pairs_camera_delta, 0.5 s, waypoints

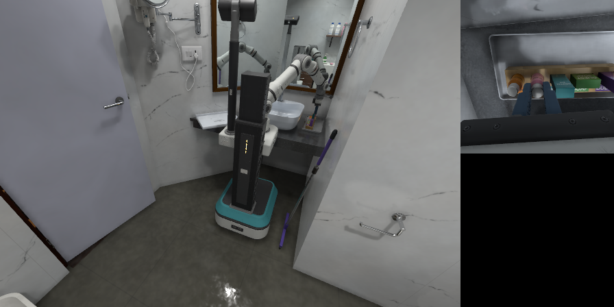R 736 -356 1654, 0 83 55, -40 51 -77, 18. Base. Camera 1434, 3 -83 -56

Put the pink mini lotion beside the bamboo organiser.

position x=-6 y=+8 z=+8 rotation rx=-1.6 ry=+1.9 rz=-2.8 grip=-7
